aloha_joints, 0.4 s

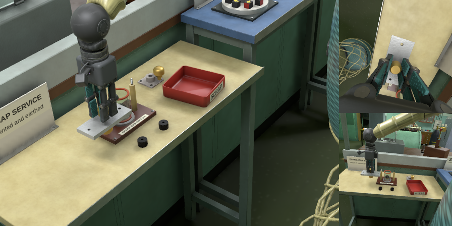R joints 114 -2 59 89 118 61 0, 682 240 142, 0 0 -100, 97 -23 0, 24. Torso joints 678. Base. Camera 11 1174 918, 38 -72 -58, -90 -43 -6
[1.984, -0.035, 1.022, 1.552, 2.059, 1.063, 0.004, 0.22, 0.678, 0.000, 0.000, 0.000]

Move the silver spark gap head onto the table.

[1.911, -0.135, 1.002, 1.480, 2.024, 1.022, 0.052, 0.00, 0.678, 0.000, 0.000, 0.000]
